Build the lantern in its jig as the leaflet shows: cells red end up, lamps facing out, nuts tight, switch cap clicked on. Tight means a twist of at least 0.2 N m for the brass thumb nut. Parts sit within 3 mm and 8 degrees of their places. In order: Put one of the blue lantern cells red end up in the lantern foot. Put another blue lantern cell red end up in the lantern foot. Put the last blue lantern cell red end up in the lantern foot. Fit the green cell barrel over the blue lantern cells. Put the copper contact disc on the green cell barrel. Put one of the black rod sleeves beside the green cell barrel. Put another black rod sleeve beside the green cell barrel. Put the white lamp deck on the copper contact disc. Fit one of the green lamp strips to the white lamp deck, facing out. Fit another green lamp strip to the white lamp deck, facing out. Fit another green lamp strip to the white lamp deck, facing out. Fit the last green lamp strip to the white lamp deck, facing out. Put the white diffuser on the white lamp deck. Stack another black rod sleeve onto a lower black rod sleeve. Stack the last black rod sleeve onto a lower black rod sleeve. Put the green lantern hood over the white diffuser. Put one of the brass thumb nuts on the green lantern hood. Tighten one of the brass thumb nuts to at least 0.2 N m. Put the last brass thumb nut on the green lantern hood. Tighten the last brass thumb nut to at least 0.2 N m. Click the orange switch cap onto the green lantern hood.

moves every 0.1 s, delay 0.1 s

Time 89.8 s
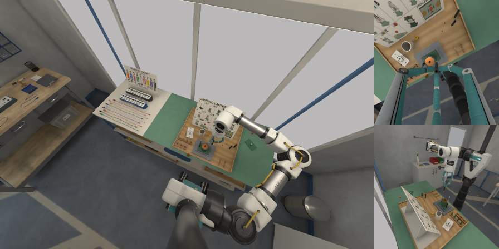C562 R541714332500600501509501400008t500488699i510505699m493505699e616647285

R498504499
R498504500
R498505500
R498505499
hold
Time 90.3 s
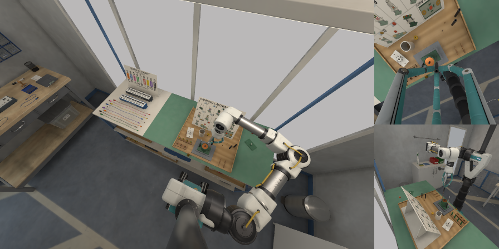C562 R540716332500600501509501400008t500488699i510505699m493505699e616648285

hold
hold
hold
R499502499
R500505499i492496497m505496498
R500507499
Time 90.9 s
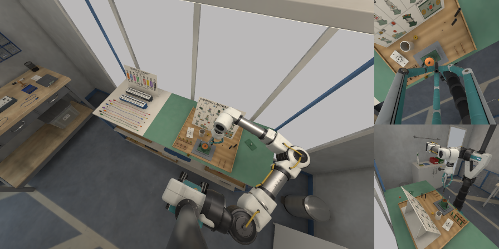C562 R541718332500600501509501400008t500488699i510505699m492504699e616649285

R500507499
R499507499
R498508499500500499500
hold
hold
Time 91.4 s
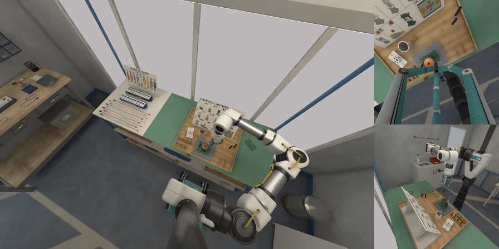C562 R541721332500600501509501400008t500488699i510506699m492504699e616651285

hold
Rt500505498i492495497m507498498
hold
hold
R497506501
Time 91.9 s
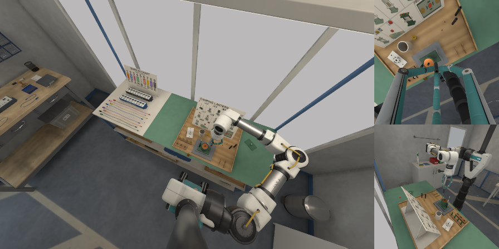C562 R541721332500600501509501400008t500489698i510506699m492505699e616651285

R496513501m506497498
R496524501
R497532501
R498538500
R498542499
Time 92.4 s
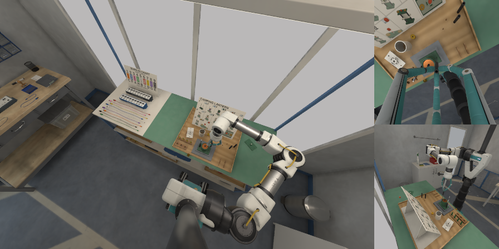C562 R540731332500600500509500400008t500489698i510506699m492505699e615656286

R498544499
R499545499
R499542500
R499538500e499518498
R498531499e500512498
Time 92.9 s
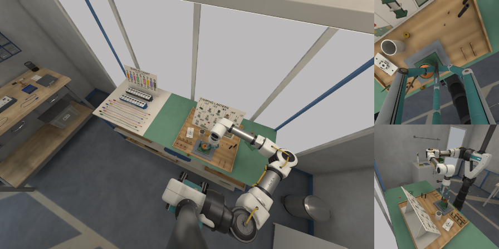C562 R540750332500600500509500400008t500489698i510506699m492505699e614666286

R498524499e500510498
R498516499
R498511500
hold
R498503499t500503499i494496498m505498498
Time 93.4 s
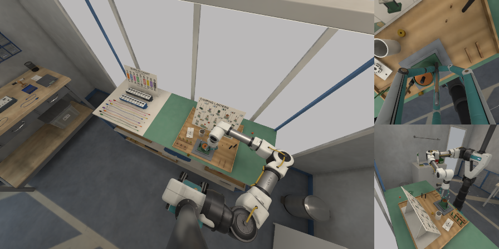C562 R540757332500600500509500400008t500489698i510506699m492505699e614669286

Rt500501500i498499500m502499500
Rt500499500i501500500m499500500
Rt500499500i501501500m499501500
Rt500498500i501501500m498501500
Rt500498500i501501500m498501500
Rm498501500
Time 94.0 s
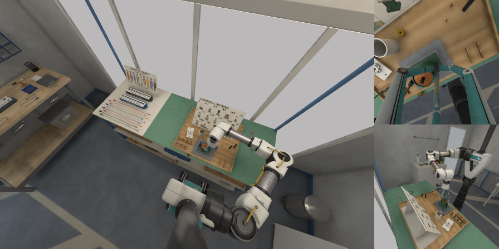C562 R540758332500600501509501400013t500486699i512507699m490506700e614669286

hold
R499497500
R499490500500498500500
R499481500500496500500
R498468500500492500500i501500500m497502500
R496457502500487500500t500498501i503501500m495503500
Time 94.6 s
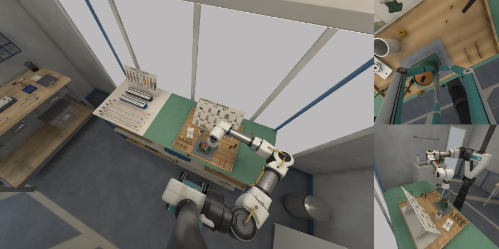C562 R540754332500600501511500401015t500485699i512507699m489506700e614667286

R493445507500481500500t500492501i508504500m491505500
R489440511500477500500t500486501i512507500m488507500
R481440520500476499500t500484500i514508500m487508500
R474447528500475499500t500489500
R465463538500475499500i505503500m495503500
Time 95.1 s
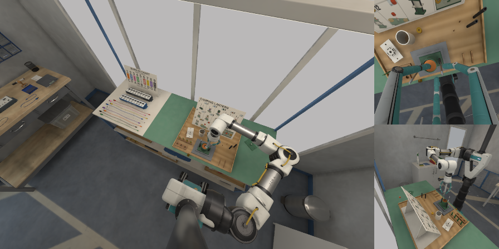C562 R536732337500600501539501408048t500469700i527515700m474515700e610655292

R460481545499475500500
R457501548499476500500
R457515548500476500500
R459527546501475500500
R461535543501475500500
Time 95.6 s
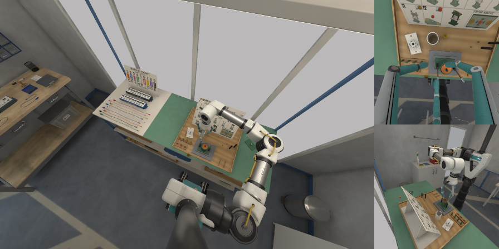C562 R520728355500600499569499427055t500467700i529516700m471517700e591655306

R464541540501475500500
R466545538502475500500
R469550534502475500500
R472553531502476500500
R477554525501477500500
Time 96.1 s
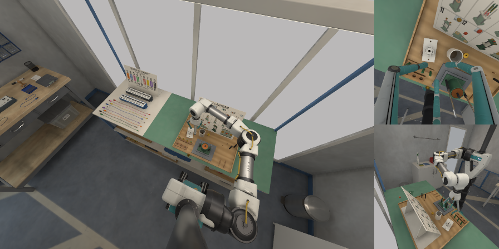C562 R507746372501600499590499457055t500467700i529516700m471517700e571665314

R482552520501479500500
R488544513501482500500
R492535507501486500500
R496524503
R498516501501496500500
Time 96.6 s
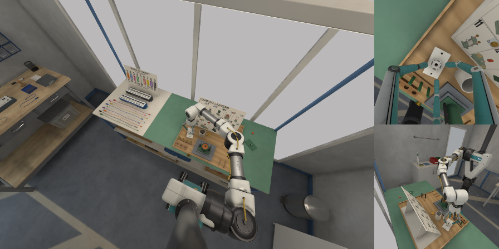C562 R501766379501600499598499482055t500467700i529516700m471517700e560675315

R499509500
R499504499501499500500
hold
hold
hold
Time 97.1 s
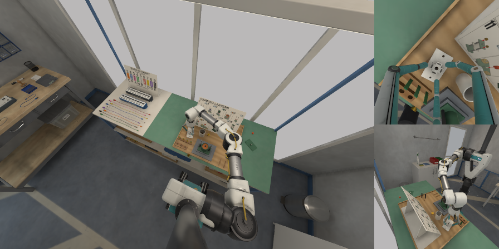C562 R501769379501600500599500485055t500467700i529516700m471517700e560676315

R499504499500500501500
R500509498
R500513498
R500513498
R499511499
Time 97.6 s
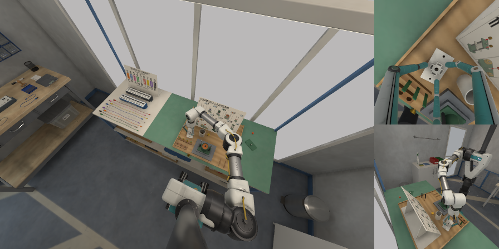C562 R501773379500600500599500485055t500467700i529516700m471517700e560678314

R498509499
hold
R499502499t500503500i497499500m503498500
Rt500505500i496498500m504497500
Rt500505500i496498500
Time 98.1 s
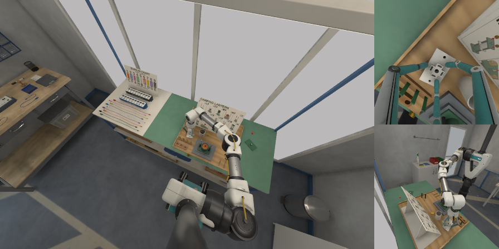C562 R501775379500600500599500485050t500469700i528516699m472516700e559680314

Rt500505500i496498500m504497500
Rt500505500i496498500m505497500
Rt500505500i496498500
Rt500500499i499500500m505497500
Rt500505498i494496498m506496498
Rt500513496i485491495m515491495
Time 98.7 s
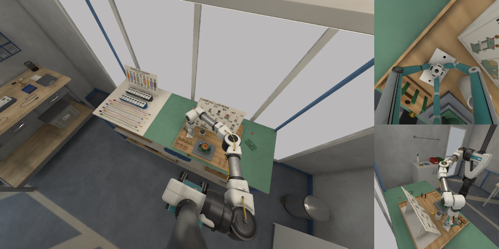C562 R501775379500600500599500485043t500473699i524514700m476514700e559680314

Rt500520494i476486492m523486492
R499499500t500522494i479486493m522485492
R499492500t500523493i487485494m513485494
R499484500t500521494i490484495m510484495
R499472499500499500500i490483495
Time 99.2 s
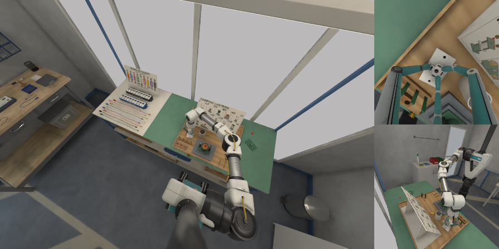C562 R501774379500600500599500485030t500475699i514513697m486513697e560679314

R499462498500496500500i491483495m510483495
R501450496500487500500
R504442493500479500500i491482495m508482495
R508438487499473500500
R512438481499470500500i492482495m507482495
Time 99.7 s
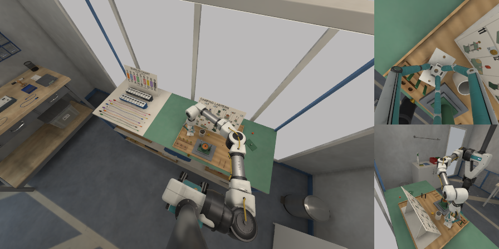C562 R502756377499600501600501501030t500474699i515512697m485511697e567668315

R517441475499469499500i494483495m507483495
R521445469500469500500
R525450464499470500500i495482496m506483496
R528455460499470500500
R530460457499470499500t500524493i496482496m504482496
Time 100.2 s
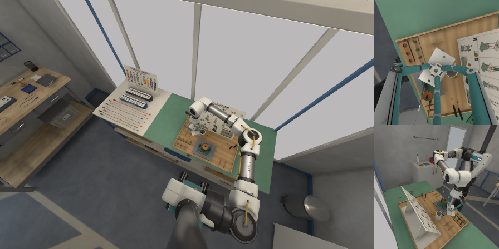C562 R510733366499600501590500543030t500473699i515511697m485511697e583656310

R532466454499469499500
R533472451499469500500
R534479450499470500500
R533489452499473500500
R528498458499476500500
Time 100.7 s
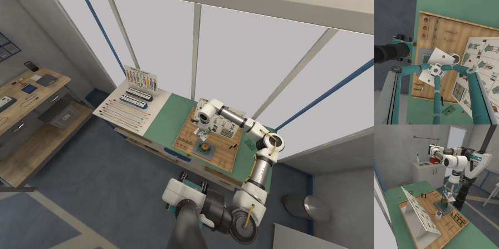C562 R524721347499600501563500578030t500472699i516510698m485510697e602650298

R520507470499481499500
R511513481499486499500
R504514491499491499500
R500512496
R499507499499498500500
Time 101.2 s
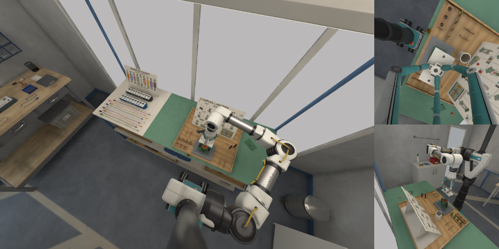C562 R531724337500600500543500590030t500472699i516510698m485510697e608653293

hold
hold
hold
R500500500
R501501500500501500500
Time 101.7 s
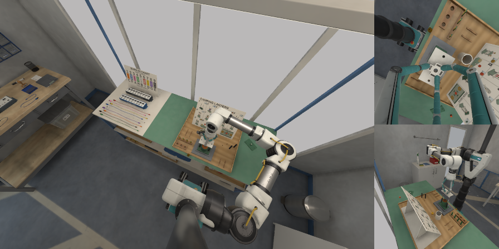C562 R531726337499600499542501591030t500472699i516510698m485510697e608653293

R501503500
R500503500
R499503500
R498503500
R498503499
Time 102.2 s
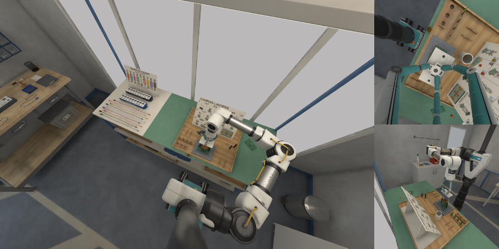C562 R532728337499600499543501590030t500472699i516510698m485510697e609654293

R498503499
R498504499m503483497
R499503499
R499502499
hold
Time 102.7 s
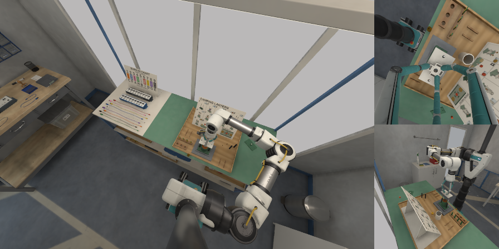C562 R532729337499600499543501590031t500472699i516510698m485510698e609655293

hold
hold
R498502500
R498505501
R498507501
R498507500
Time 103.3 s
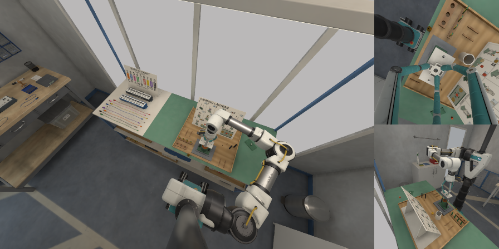C562 R532731337499600499543501590031t500472699i516510698m485510698e608656293

R498507500
R498507499
hold
R499503499
hold
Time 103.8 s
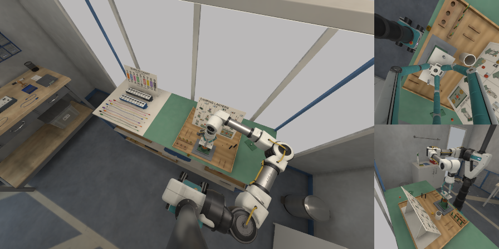C562 R532734337499600499543501590031t500472699i516510698m485510698e608658293

hold
hold
R498505499
R498512499
R498522499
R499528500
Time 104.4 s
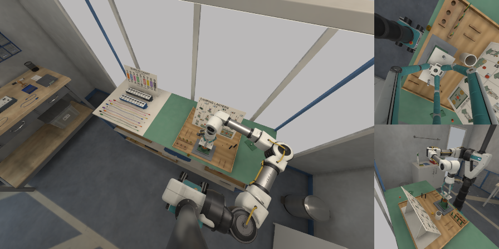C562 R532736337499600499543501590031t500472699i516510698m485510698e608660293

R498532500t500525492i495483496m503483496e498515500
R498531500e498513500
R498526499
R499520499t500524493i483489493m517489492
R499515499
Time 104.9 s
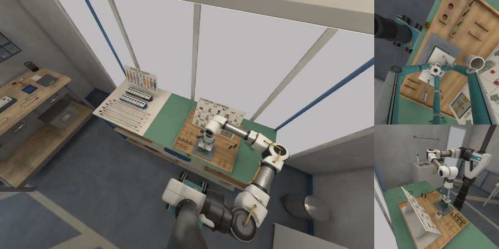C562 R531750337499600499543501590030t500472699i515511697m485510698e607665293

R499510499
R499505500t500522494i485486493m514486493
R499502500t500516496i488489495m511489495
Rt500505499i496496499m504496499
Rt500499500i501500500m500501500
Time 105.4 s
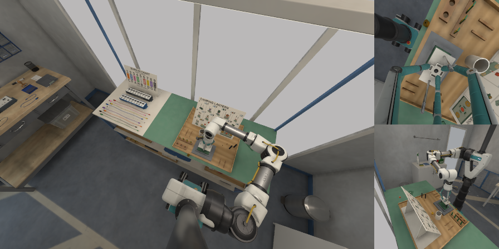C562 R532753337499600499543501590030t500474699i514512697m486512697e607667293

R499500500500500499500t500499500i501501500m499501500
Rt500499500i501501500m499501500
Rt500498500i502501500m498501500
Rt500495500i507503500m493503500
Rt500493500i510503501m490503501
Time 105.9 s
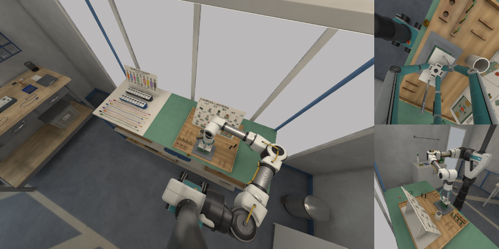C562 R532753337500600499543501590038t500470699i518514698m483515698e607666293

Rt500493501i511503502m491502502
Rt500497501i510502502m493501502
R498499499t500502501i509502502m493501502
R498493499t500504500i508502501
R499484499m494501501
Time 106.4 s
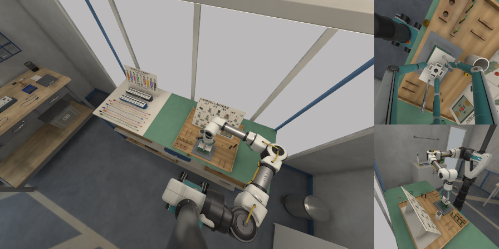C562 R532752337500600499543500590055t500466700i531517700m472516700e607666293

R499471499i501500500m498500500
R499461499500502500500t500503500i497499500m503498500
R498456500500512501500t500508500i491496500m510495500
R497456501500524502500t500512500i489495500m512494500
R493457502500535502500t500512500i489494500m512494500
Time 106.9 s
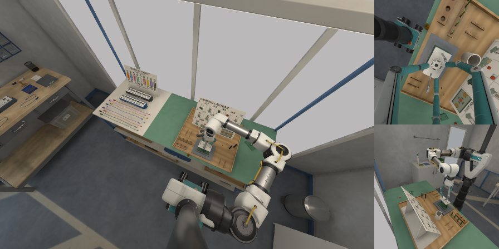C562 R532738338499600500552501585040t500475700i525514700m478512700e608659293

R489461503500542503500t500505500i489494500m506497500
R483465506500545503500t500505500i495497500m505497500
R477471509500546503500i495497500
R471479512499546503500t500504499i496498498m506497498
R467488515499547504500t500509497i488493496m512493495
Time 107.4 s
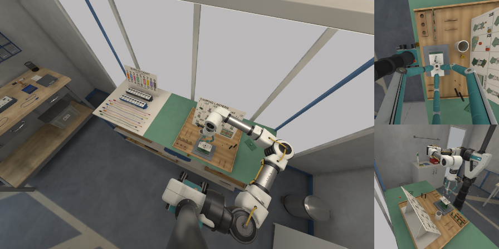C562 R525724341495600502592504538019t500484699i514508699m487507700e605654296

R465497516498547504500t500501500i499500500m499500500e479499517
R465502516498547505500t500498501
R465507515497547505500
R465510514497547505500
R466514514497546505500
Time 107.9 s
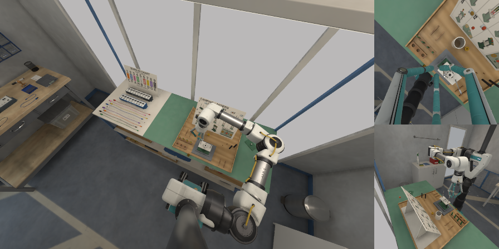C562 R510725347490599503595511471018t500485699i513508699m487507700e596654303

R467516514497546505500
R468518514497546505500
R469519513496547505500
R469520512495547506500
R470521513495546506500
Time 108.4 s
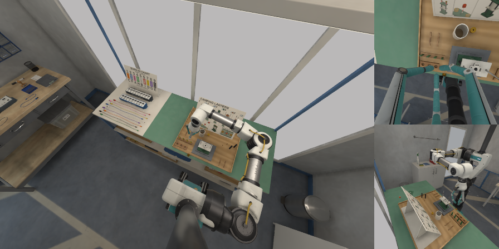C562 R498732353486599505556513418018t500485699i513508699m486507700e587660308

R470522512495546507500
R471523512494546506500
R472524512494546507500
R473525511493546507500
R474527511493546507500
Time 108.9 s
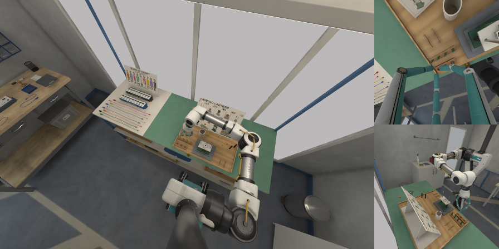C562 R486742359480598508492506401018t500485699i513508699m486507700e578668311

R475528510492546507500
R476529510492545507500
R478529509492544508500
R483528507493540507500
R488525504494534506500
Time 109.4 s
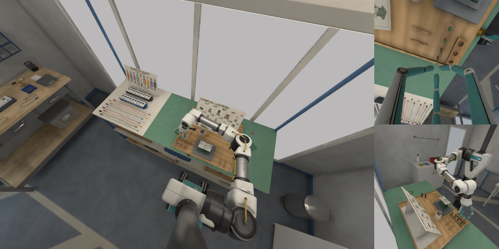C562 R477754363476597510434491426018t500485699i513508699m486507700e571678312

R492520502496523504500
R496515501498513502500
R498509500499505501500
hold
hold
